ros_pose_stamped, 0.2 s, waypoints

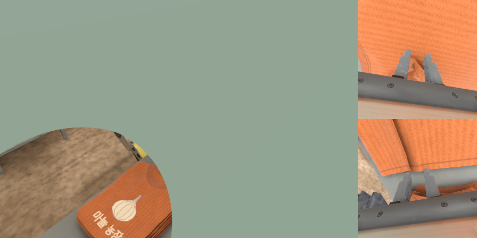R 492 -256 71, -21 0 -98, 98 0 -21, 24. L 588 245 68, -1 0 -100, 0 -100 0, 26. Base. Camera 1041 -764 750, -58 60 -56, 75 66 -8
right_pose: {position: {x: 0.4915, y: -0.2561, z: 0.0707}, orientation: {x: -0.704, y: -0.703, z: 0.074, w: 0.074}}
right_gripper: {position: 0.0243}
left_pose: {position: {x: 0.5882, y: 0.2453, z: 0.0676}, orientation: {x: -1.000, y: 0.000, z: 0.004, w: 0.002}}
left_gripper: {position: 0.0262}
base: {forward: 0.0000, left: 0.0000, turn_left: 0.000}

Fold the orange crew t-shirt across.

right_pose: {position: {x: 0.5306, y: -0.2552, z: 0.1007}, orientation: {x: -0.708, y: -0.706, z: 0.014, w: 0.014}}
left_pose: {position: {x: 0.6094, y: 0.2439, z: 0.1026}, orientation: {x: -0.994, y: 0.000, z: -0.111, w: 0.001}}
